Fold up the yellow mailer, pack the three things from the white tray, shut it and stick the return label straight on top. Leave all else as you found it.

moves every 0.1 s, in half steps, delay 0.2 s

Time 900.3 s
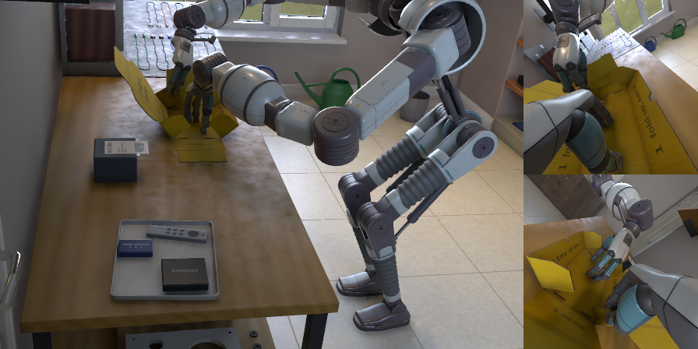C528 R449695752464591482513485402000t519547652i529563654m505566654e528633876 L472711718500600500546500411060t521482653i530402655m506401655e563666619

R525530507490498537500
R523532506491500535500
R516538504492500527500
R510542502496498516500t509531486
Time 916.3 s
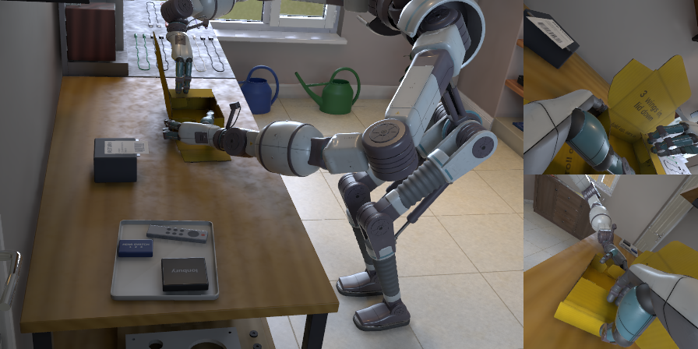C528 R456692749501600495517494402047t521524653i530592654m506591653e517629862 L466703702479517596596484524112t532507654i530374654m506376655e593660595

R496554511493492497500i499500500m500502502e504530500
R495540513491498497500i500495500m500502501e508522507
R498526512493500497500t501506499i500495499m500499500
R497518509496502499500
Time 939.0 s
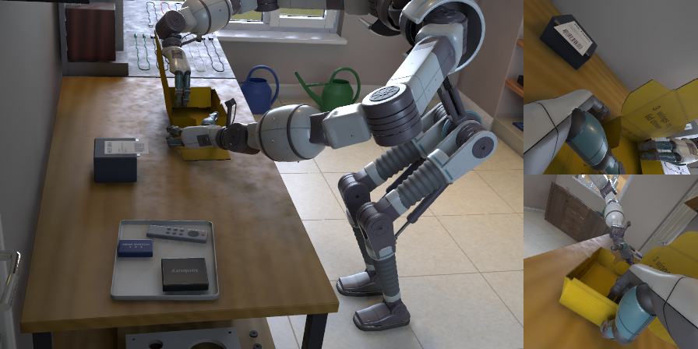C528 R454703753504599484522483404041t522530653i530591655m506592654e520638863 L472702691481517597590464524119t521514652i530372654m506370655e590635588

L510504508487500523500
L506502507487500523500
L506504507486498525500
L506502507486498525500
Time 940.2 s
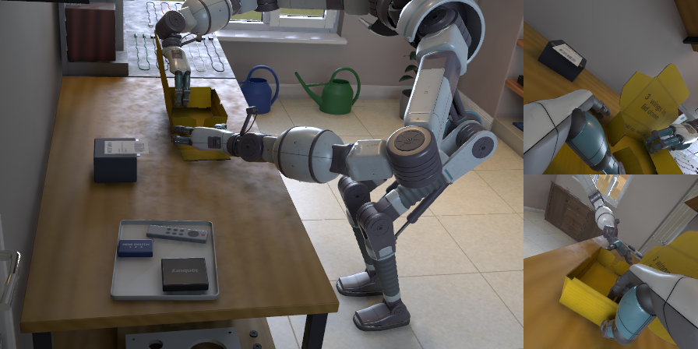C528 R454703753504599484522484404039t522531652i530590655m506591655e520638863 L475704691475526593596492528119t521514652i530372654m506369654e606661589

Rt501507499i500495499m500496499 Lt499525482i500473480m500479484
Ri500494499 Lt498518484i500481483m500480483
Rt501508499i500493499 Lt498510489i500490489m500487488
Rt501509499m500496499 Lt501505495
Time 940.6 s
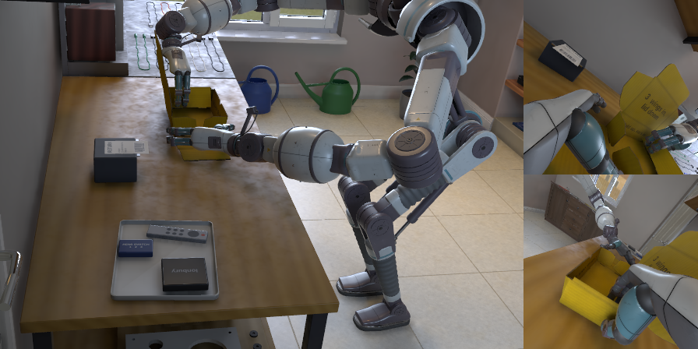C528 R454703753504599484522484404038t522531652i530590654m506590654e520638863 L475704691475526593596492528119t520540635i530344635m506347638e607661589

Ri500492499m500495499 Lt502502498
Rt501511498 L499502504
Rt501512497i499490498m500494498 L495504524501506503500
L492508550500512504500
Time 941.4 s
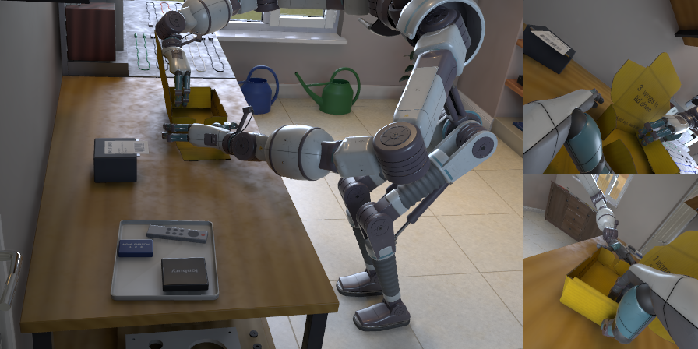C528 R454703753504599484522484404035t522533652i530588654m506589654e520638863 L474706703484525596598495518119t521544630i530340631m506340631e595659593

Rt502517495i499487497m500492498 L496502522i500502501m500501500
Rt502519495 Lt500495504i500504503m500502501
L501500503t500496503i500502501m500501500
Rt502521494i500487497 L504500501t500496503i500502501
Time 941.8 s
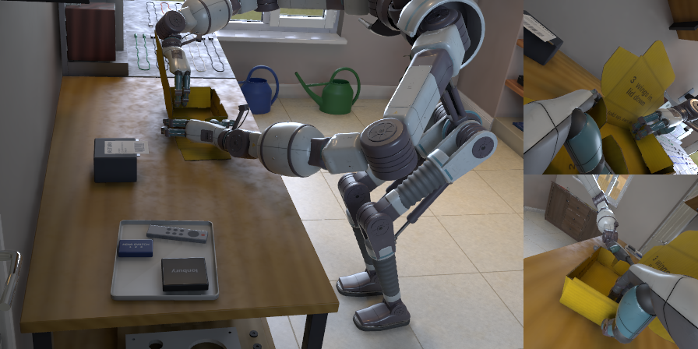C528 R454703753504599484522484404034t521533652i530587654m505588655e520638863 L473706709486524596599496515119t521545630i530342632m506341632e592660595

L504500501
Rt503523494i500486497m501491498 L503502503m500501501
Lt500497502
Rt503524493i500485496m500491497 Li500501501
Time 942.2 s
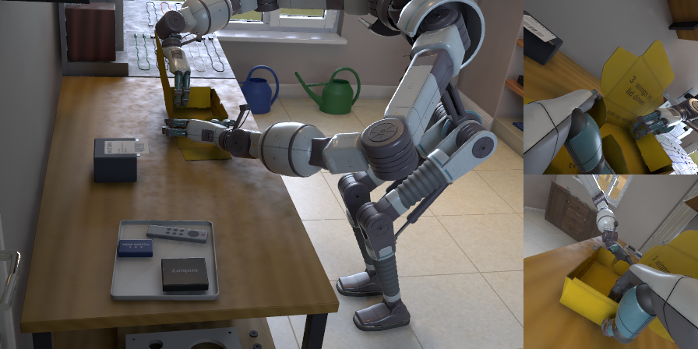C528 R454703754504599484522484404033t521533652i530586654m506588655e520638863 L474706709486524596599496515119t521543631i530344633m506341632e593660595

Rt503525492
Rt503526492i500484496m500490497
Rt504527492 Lt500497502
hold
Rt504529491i499483496m500490497
L499500502
Rt504531490i499482495m500489496 Li500502501
Lm500501501
Rt505532489i500481494
Rt504526492i500484496m501491497
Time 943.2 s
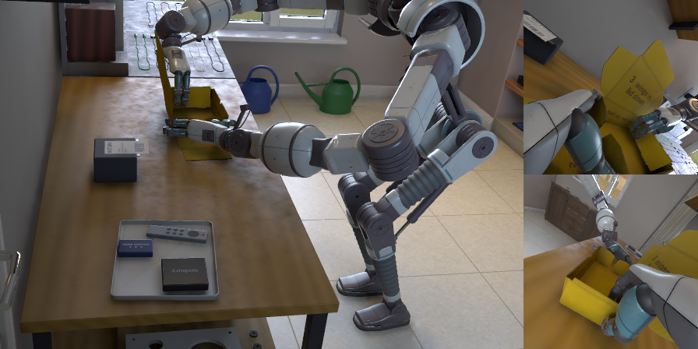C528 R454703754504599484522484404032t521534652i530585654m505587654e520638864 L474706709486524596599495515119t521542632i530345633m506343634e593660595

R501500498498500499500t501510498i500494499m500497499
R501498496496498499500t500499500i500501500m500501500
R501494496493498497500 Li500501501
R502492494493500497500i500501500m500502500
R503492497493500497500t500502499i500501500e503500503
R503490497492498499500t500502499i500501500m500502500 Lt500497502
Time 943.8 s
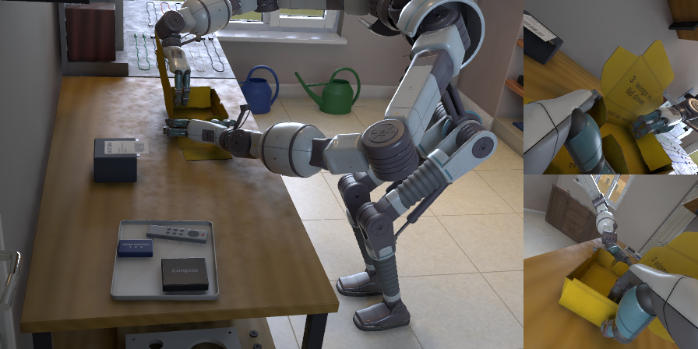C528 R454702753505598481523480405038t521529653i530587654m505588654e520639864 L474706709486524596599495515119t521542632i530345633m506343634e593660595

R501486496490498498500t501499499i500505500m500505500
R501486496491498497500t501498500i500506500
R501490496493498497500t502499500i500506500m500503500
Rm501500500 Li500502502
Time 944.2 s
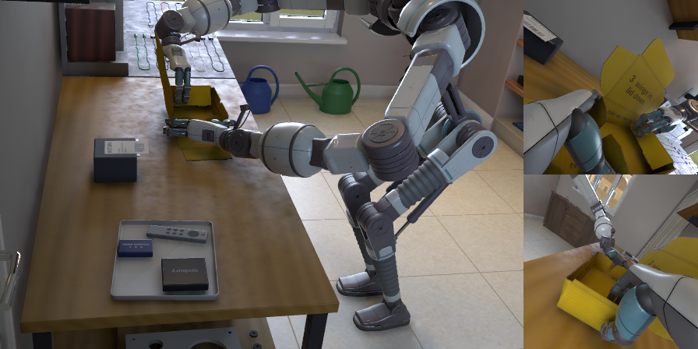C528 R454700753506597475524474406046t520524653i530591655m505592654e521640864 L474706709486524596599495516119t521541632i530344633m506343634e593660595

Ri499500500m500499500 Lm500501501
hold
Rt501511499i500494499m500498499
Rt501521497i500489498m500495499 Lt500497502
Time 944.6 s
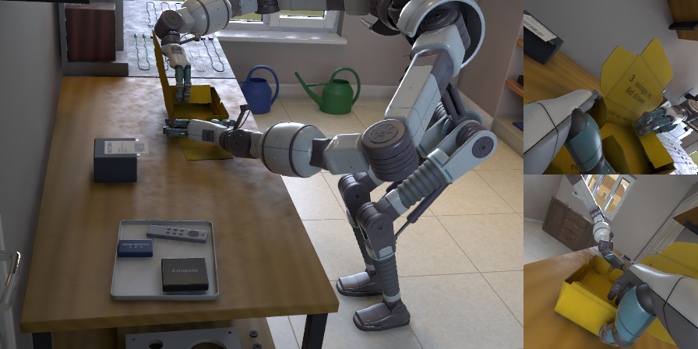C528 R455699752507596473524472407052t521521653i529594655m506593655e521640864 L474706709486524596599496516119t521541633i530345634m506344635e593661595

Rt502530494i500484497m500492498
Rt502524495i500489498
Rt503518496i500493499m500495499
Rt503510498i500497500m500498500
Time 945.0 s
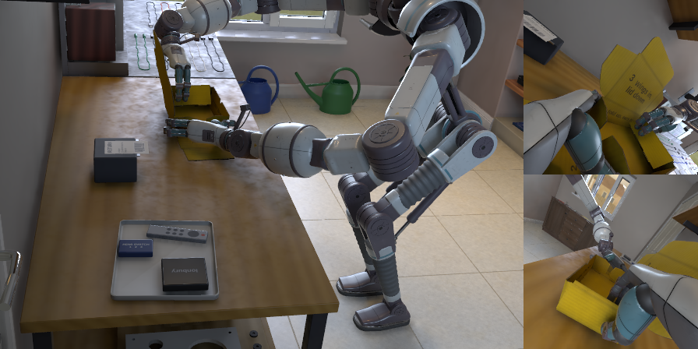C528 R454699753507596473524472407037t519529653i529586653m506588653e521640864 L474706709486524596599495515119t520541632i530345635m506344635e593660595

Rt503507499i500499500m500499500
Rt503505499i500501500m500500501
Rt503504499i500502500m500501500 L499498504
Rt503503500
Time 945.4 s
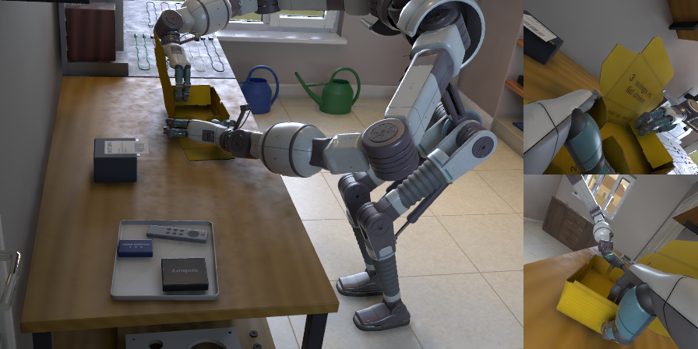C528 R454699752507596473524472407039t520527653i530587654m506588654e521640864 L474706709486524596599495515119t520541632i530345635m506344635e593660595

Rt502503500i500502501m500501500 Lt501497502
Rm500501501
Rt501503500
Ri500501500
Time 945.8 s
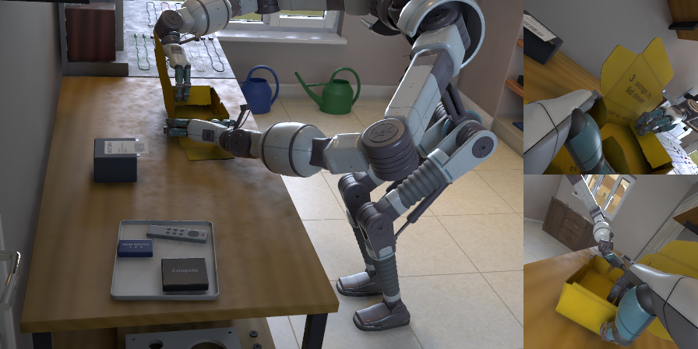C528 R455699752507596473524472407044t521525653i530590655m505589654e521640864 L474706709486524596599495515119t520541633i530345635m506344635e593660595

L499498502
Lt501497502
hold
Rt501504500
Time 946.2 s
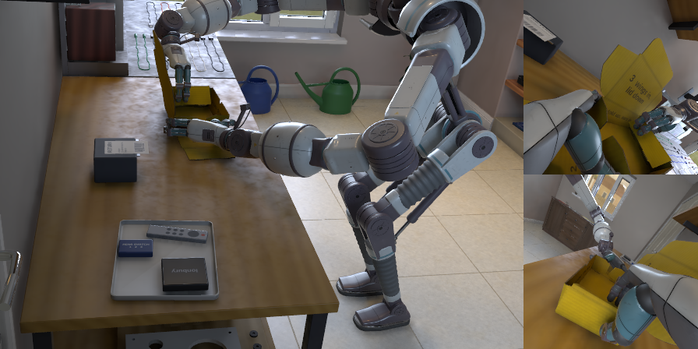C528 R455699752507596473524472407046t521524654i530591655m505590655e521640864 L474706709486524596599495515119t521540633i530345635m506344635e593660595

L499498502
hold
hold
Rt501504499
hold
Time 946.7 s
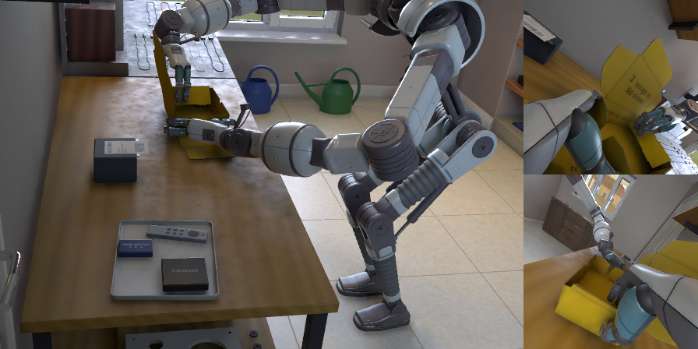C528 R455699752507596473524472407046t521523653i530591655m505590655e521640864 L474706709486524596599495515119t521540633i530345635m506344635e593660595

L499498502
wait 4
L499498502
hold
hold
hold
Lt501497502i500502502
Lt503495505i500507507m500503503
Lt495486512i500513512m500509509
Lt498481516i501520516m500519516
Lt498478515i501521514m500522516
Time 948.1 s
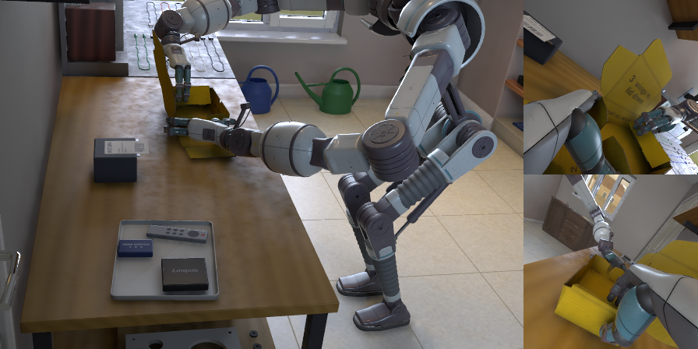C528 R455699752507596473524472407047t520522653i530591655m506590655e521640864 L474705709486524596599495516119t522539634i529347638m506346637e593661595

Lt504482510m500516510
R500500500 Lt503488505m500509505
Lt503492503i500503502
Lt504495502
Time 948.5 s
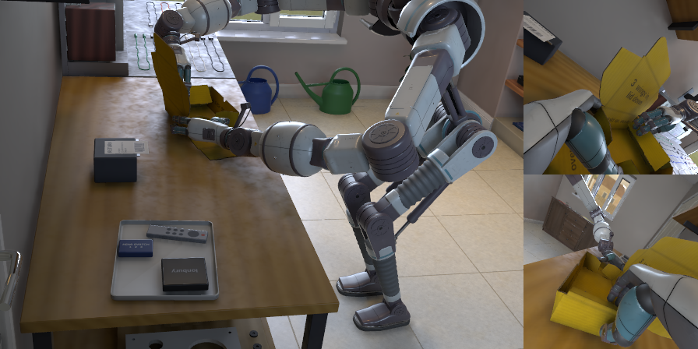C528 R455699752507596473524472407047t520523653i530591655m506591655e521641864 L474705710486524596599495516119t520517650i530369653m506367653e593661595

Lt502496501
hold
Lt500499500
L504500489t499502500
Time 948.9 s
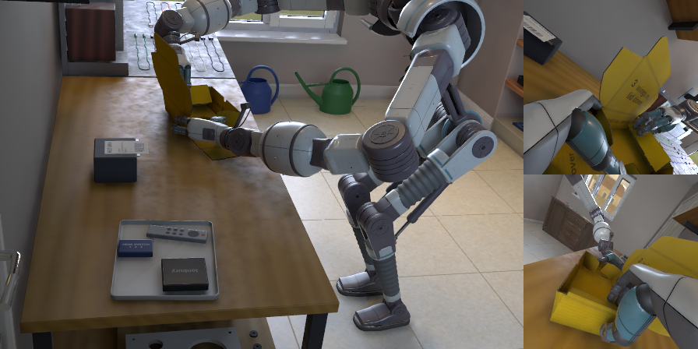C528 R455699752507596473524472407046t521524653i530591655m506591655e521641864 L474705710486524596599496516119t523511653i530371654m506369655e593661595

L514500463t499503499
L527498438
L539496423t499501500i500499500
L552494434t499498501i500501501m500503500
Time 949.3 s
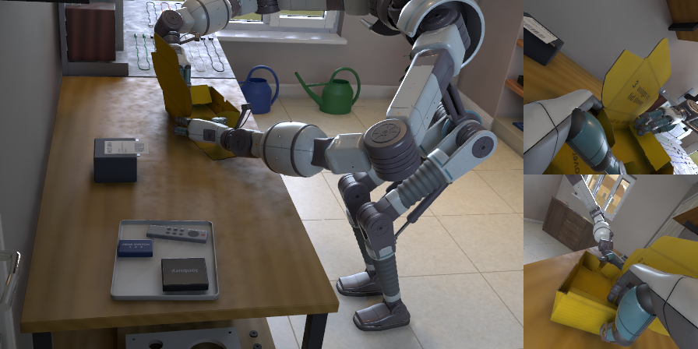C528 R455699752507596473524472407046t521525653i530591655m506591655e521641864 L476705705486524596599496516119t522513652i530371654m506369655e597656591

L570488462
L584486491t500496501i500504501m500503500
L592484504t500499500i500501500m500499500
L574484506495504502500t500487503i500507502m500504500
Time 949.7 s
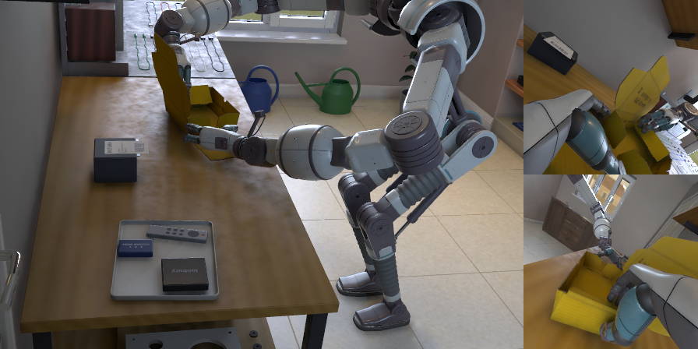C528 R455699752507596473524472407045t521525653i530591655m506592655e521641864 L488703694485524596599496516118t522511653i530373655m506372655e610651585

L540480508486510510500t500498500i500495499m500501500
L508478507477514515500t500496500i500497499m500504500
L495478509475516516500i500497498m500504500
L493478506475516516500t500498499i500503499
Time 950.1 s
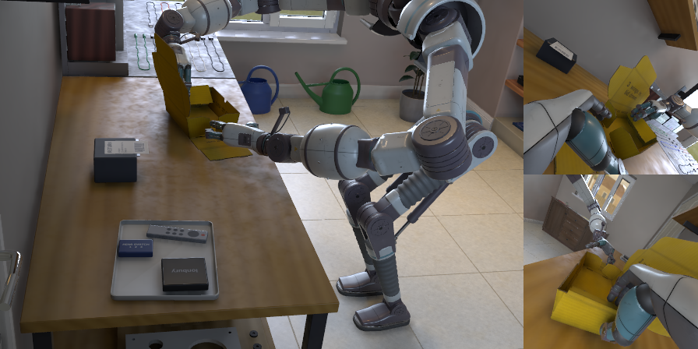C528 R455699752507596473524472407045t521525653i530591655m506592655e521640864 L501700695488530595599501513107t522504654i530378656m506374655e617646582

Rm500499499 L495476507474516518500t500496500i500505499m500504500
L498476506472516517500t500496500i500504498m500505500
L499478508473514516500t500496500i500501499
L497478507473514516500t500495500i500501499m500505500
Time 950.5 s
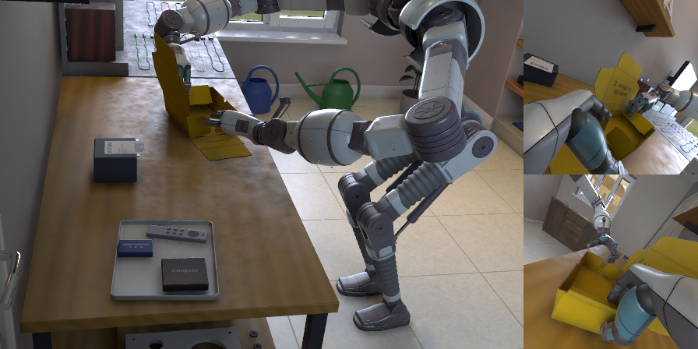C528 R455699752507596473524472407045t521526653i530591655m506592655e521640864 L500696696493546589599515500100t522502653i530383656m506379655e610634581

L498478510473516516500t500496500i500504500m500505500
L497476507473516516500t499495500m500505500
L499478508473516516500t500496500i500505500m500505500
L499480508473514516500t500496500i500505500m500505500
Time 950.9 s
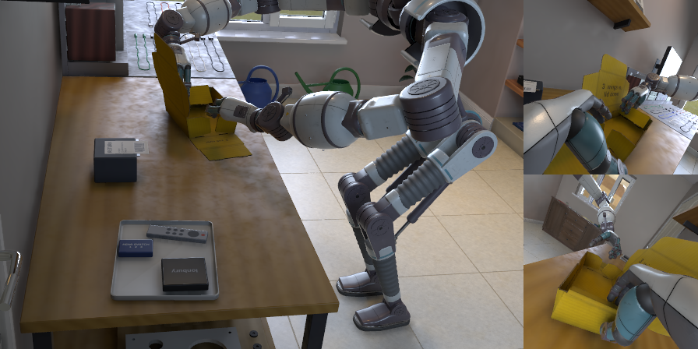C528 R455699752507596473524472407045t521526653i530591655m506592654e521640864 L500692698495561579596525486091t522497653i530386655m506385655e604621581

L497480509472514517500t500496500i500505500m500505500
L497482509472516517500t500496500i500505500m500505500
L494484511473516516500t500496500i500505500m500505500
L495486509473516516500t500496500i500505500m500505500
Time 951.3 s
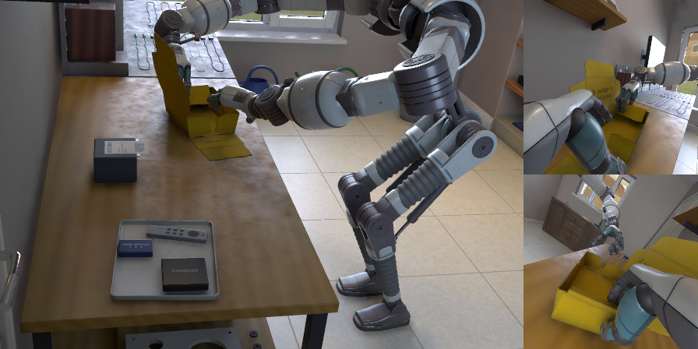C528 R455699752507596473524472407045t521526653i530591655m506592654e521640864 L499688699494575566590532471080t522492653i530392655m506391655e598609583

L492488510473514516500t500496500i500505500m500505500
L492490510472514517500t500496500i500505500m500505500
L489492511472516517500t500496500i500505500m500505500
L489494511472516517500t500496500i500505500m500505500
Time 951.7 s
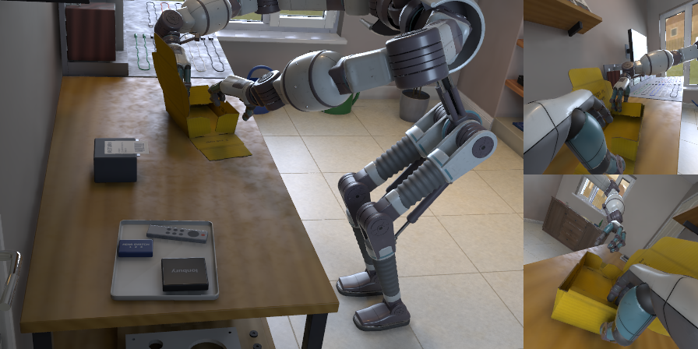C528 R455699752507596473524472407045t521526653i530591655m506592654e521640864 L498686700491585552582535456070t522487653i530398655m506397655e592596587

L487496512473516516500t500496500i500505500m500505500
L487498512473514516500t500496500i500505500m500505500
L485500512472514517500t500496500i500505500m500505500
L487502512472516517500t500494500i500505500m500505500
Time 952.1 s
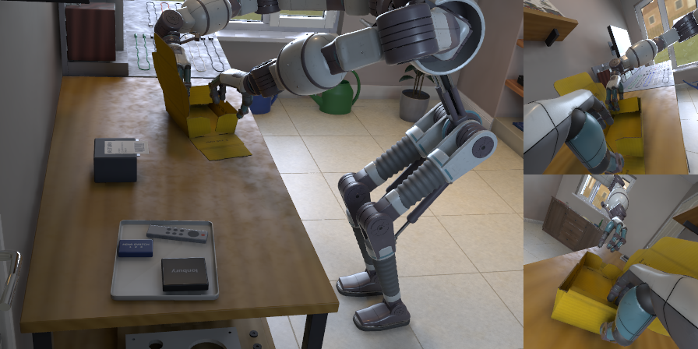C528 R455699752507596473524472407045t521526653i530591655m506592654e521640864 L495685702485592536572535440059t522483653i529404655m506403655e585585594

L485504512470516517500t500496500i500504500m500505500
L482504513470516517500t500494500i500505500m500505500
L482504513472514517500i500504500m500505500
L485504512472514517500t500496500i500505500m500505500
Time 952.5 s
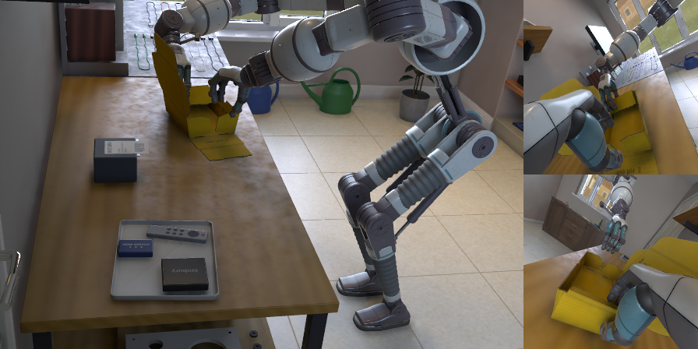C528 R455699752507596473524472407045t521526653i530591655m506592654e521640864 L491686703477595519561530426048t522478653i529410655m506409655e577576602

L485506512472516517500t500496500m500504500
L483506511472516517500t500496500
L483506511472516517500t500495500
L485506512472514517500t500493499i500505499m500503499
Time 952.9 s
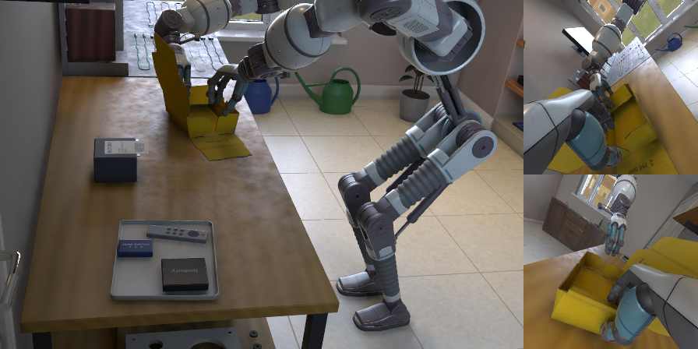C528 R455699752507596473524472407045t521526653i530591655m506592654e521640864 L488687705466594504548521415037t522473653i529415655m506415655e570568611

L485506512472514517500t500499500i500501500m499500500
L488506508475512514500t500499500e473478543
L494504504m500499500
hold
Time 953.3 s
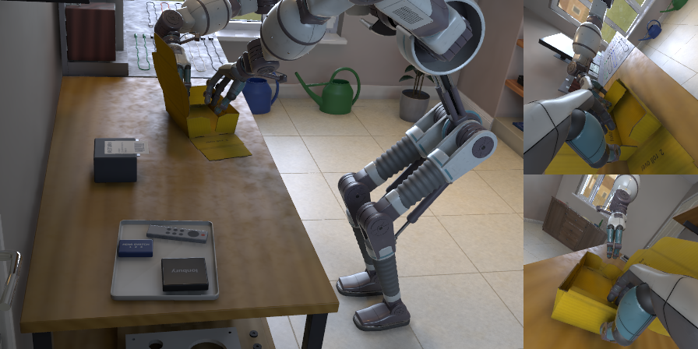C528 R455699752507596473524472407045t521526653i530591655m506592654e521640864 L484688707454588490537509408030t522468653i529418654m506416654e564562621

L499498497500500500500
L500500500
hold
L496506499
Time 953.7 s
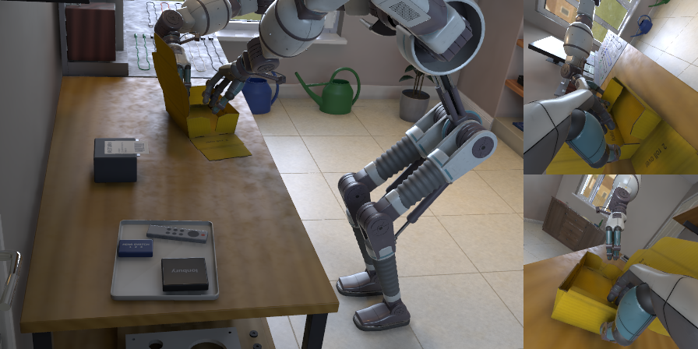C528 R455699752507596473524472407045t521526653i530591655m506592654e521641864 L483688707452587487535506407032t522468653i529417655m506416654e564561621

L489518494502500501500t500493499i500504499m500502500e496530483
L484530492t500499500i500501500m500501500e493550472
L483534489502498501500t500497500i500503500m500504500e494558470
L482532491t500494499i500503500m500502500e495554474
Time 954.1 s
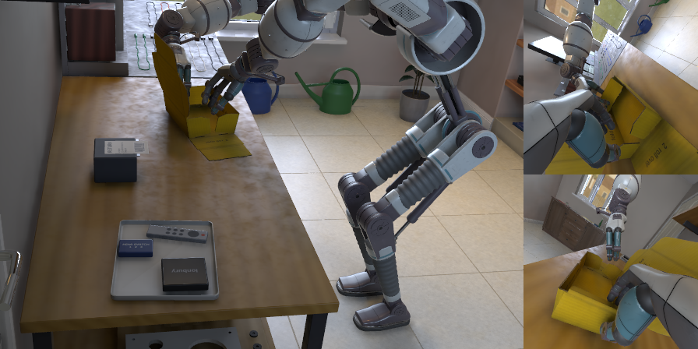C528 R455699752507596473524472407045t521526653i530591655m506592654e521640864 L482690706452587488535506407028t522465653i529418654m506417654e563567619

L484532492502498501500t499500500i501500500m499500500e495546479
L483530494t500498500i500502500m500502500e493540485
L482530491501500503500t500498500i500504500m500504500e492540488
L486526493501500503500t500497500i500504500e496532488
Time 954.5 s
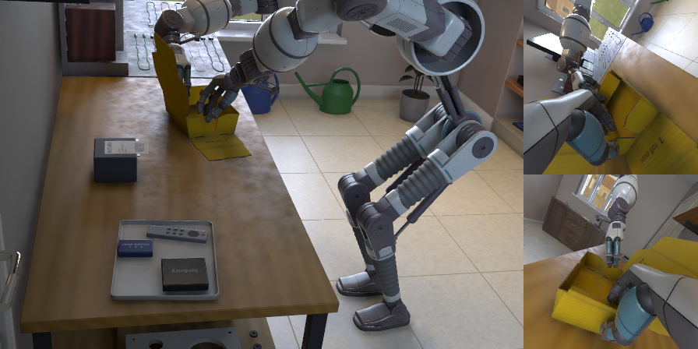C528 R455699752507596473524472407044t521526653i530591655m506592654e521641864 L478697704452587488537507407023t522463653i530420654m506418654e561576615

L491514495t500499500i500501500m500501500e498520493
Lt501490498i500506498m500503499e501504496
Lt500501500i500500501m500501500
Lt500499501i500503501m500504501
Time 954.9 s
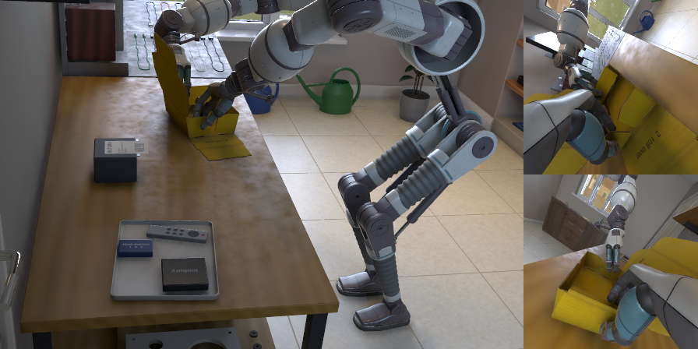C528 R455699752507596473524472407044t521526653i530591655m506592654e521641864 L476701703451586488537508407018t522461653i530423654m506422654e560580614

Lt499500501i500502501m500504501
Li500506500m500505500
Lt500496500i500506500m500506500
Lt500496500i500506500m500506500
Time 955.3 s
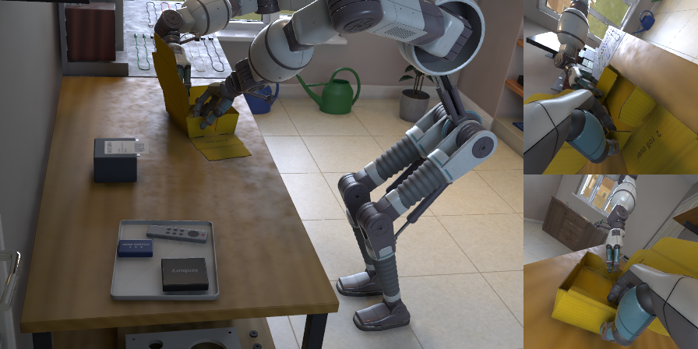C528 R455699752507596473524472407044t521526653i530591655m506592654e521641864 L476701703451586488536508407011t522458653i530427655m506426655e560580614

Lt500496500i500506500m500505500
Lt500496500m500505499
Lt500496499i500505498m500502499
Lt502483494i500512495m500506497
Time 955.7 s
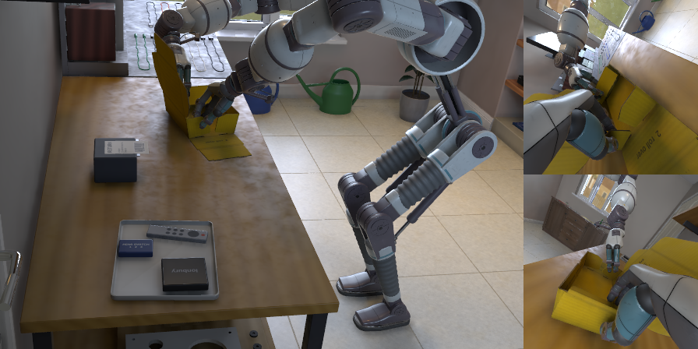C528 R455699752507596473524472407044t521526653i530591655m506592654e521641864 L476701703451586488536508407001t522454653i530433655m506432655e560580614

Lt504470487i499519491m501509495
Lt504467484i499521489m501511494
Lt504467485i499523489m501512494
Li500523489
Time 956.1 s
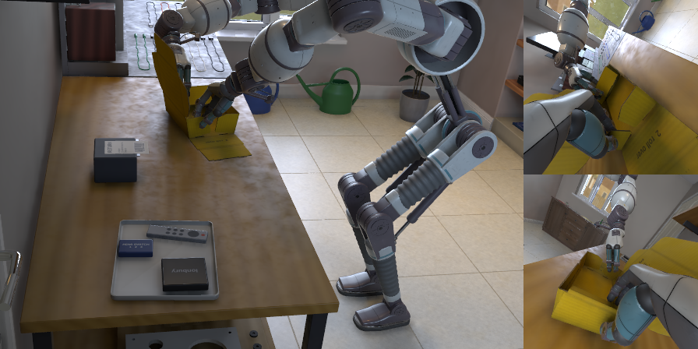C528 R455699752507596473524472407044t521526653i530591655m506592654e521641864 L476701703451586488536508407000t522452653i529435655m506434654e560580614

Lt505469486
L494500498500502500500
L479500492502508501500
L469500486502514501500
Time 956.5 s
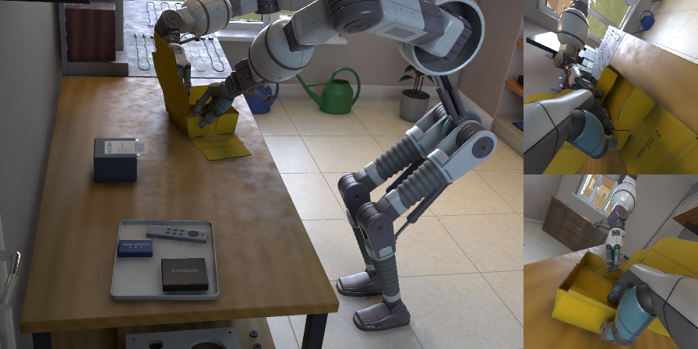C528 R455699752507596473524472407044t521526653i530591655m506592654e521641864 L476701703451586489536508407000t521452652i529435654m506434654e560580614

L461500483502516501500
L460500487502518501500
L461500490503516499500
L472502494501512503500
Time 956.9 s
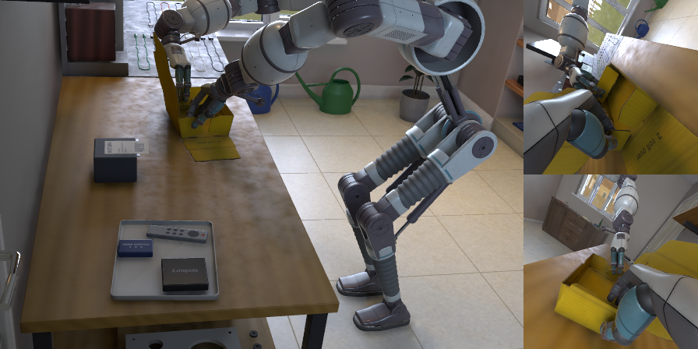C528 R455699752507596473524472407044t522527653i530591655m506591654e521641864 L468701701450586495526510404000t521452652i529435654m506434654e560583613

L494508500501506509500
L512514502499500515500
L518520503497498518500
L516522504497498518500
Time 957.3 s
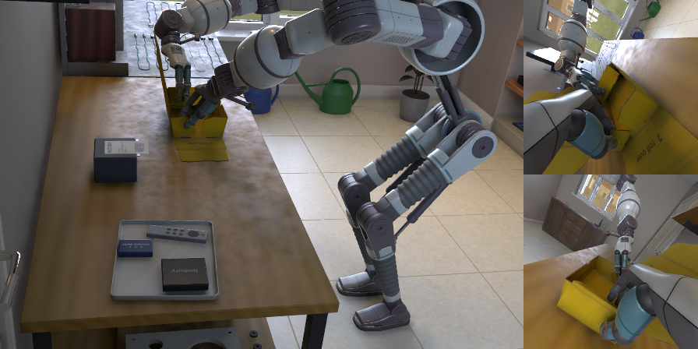C528 R455699752507596473524472407043t522527653i530591655m506591654e521641864 L466702700445584498520511403000t521452652i529435654m506434654e561589610

L512524502497500514500
L506522500499500508500
L503518499
hold
